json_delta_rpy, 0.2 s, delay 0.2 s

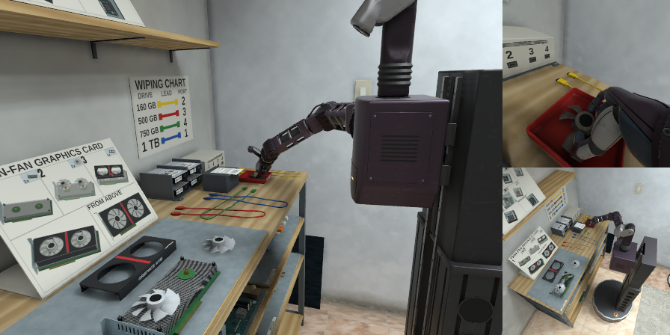R 496 -599 12, 46 2 -89, 4 -100 0, 25, tips 15 13 91, 14 63 92, 5 38 53, -9 36 47, -18 35 43. Base. Camera 176 749 442, 23 -93 -27, -97 -23 -3

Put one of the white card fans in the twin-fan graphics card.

{"arm": {"position": {"x": -0.1, "y": 0.2, "z": 7.3}, "grip": 0.37, "middle": {"middle_x": 0.0, "middle_y": -0.4, "middle_z": 3.0}, "ring": {"ring_x": 0.1, "ring_y": 0.3, "ring_z": -1.0}, "little": {"little_x": -0.2, "little_y": -0.3, "little_z": 2.2}}}
